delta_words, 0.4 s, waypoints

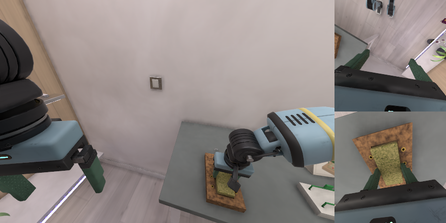R 226 443 263, 3 99 16, -97 -1 25, 57. L -181 208 104, 0 100 0, -100 0 -10, 110. Base. Head -6 29. Camera 491, 0 49 87, 100 0 0

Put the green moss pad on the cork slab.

R down 8 tipaway 0 open 13 L up 1 B500500500
